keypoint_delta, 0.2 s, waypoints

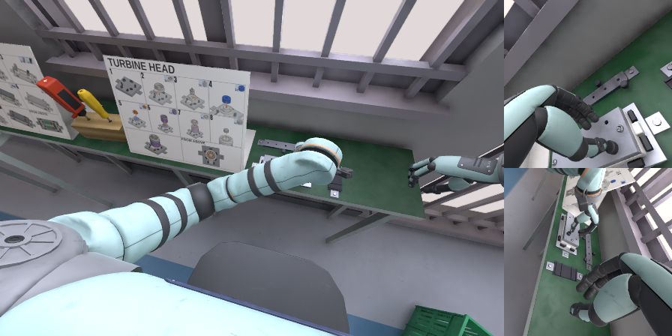R 351 381 162, 0 100 0, -72 1 70, 14, tips 13 27 105, 20 53 105, 6 53 105. L 122 483 280, 0 100 0, 2 0 -100, 21, tips 12 -22 105, 20 -56 105, 5 -56 105. Base. Head 14 52. Camera 1324, -3 87 49, 100 4 0

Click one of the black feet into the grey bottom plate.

R500500500504500496497500502t500500500i500500500m500500500 L500507499501499496500499505t500500500i500500500m500500500 B500500500
